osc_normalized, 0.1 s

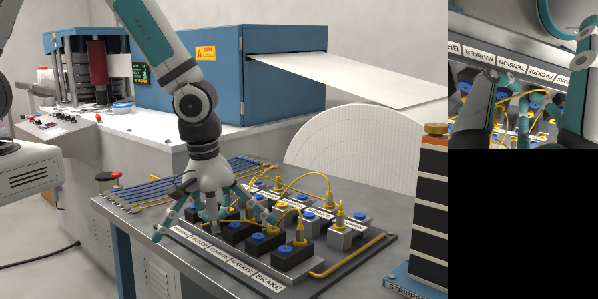R 291 -376 850, 11 -6 -99, 81 58 5, 21, tips 0 -19 133, 113 -37 129, 11 15 133, -11 15 133, -110 -36 132. Base. Camera -289 -756 1189, 82 50 -26, 51 -86 -3

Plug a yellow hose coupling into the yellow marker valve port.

[0.000, 0.000, 0.000, 0.000, 0.000, 0.000, 0.84, 0.000, 0.011, 0.000, 0.000, 0.000, 0.000, -0.007, -0.009, 0.001, 0.006, -0.008, 0.000, 0.000, 0.000, 0.000, 0.000, 0.000, 0.000]
